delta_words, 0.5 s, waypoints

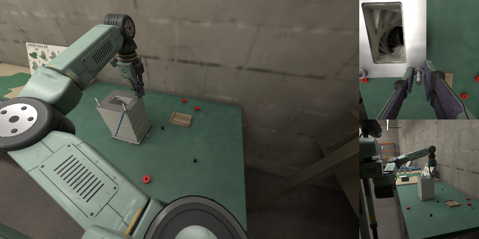R -189 333 497, 0 100 0, 31 0 95, 18. Base. Camera 570, 0 71 70, 100 0 0

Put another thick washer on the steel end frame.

R down 1 open 12 B500500500
